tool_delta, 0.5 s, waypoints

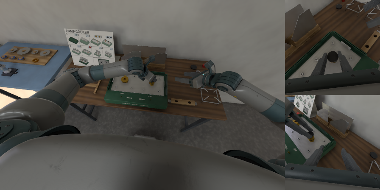R 257 495 423, -40 64 66, 85 0 53, 70. L 74 549 454, 42 82 39, 68 0 -73, 42. Base. Head 8 60. Camera 691, 0 87 50, 100 0 0

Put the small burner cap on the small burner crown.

R500500500 L487499519500500500490 B500500500
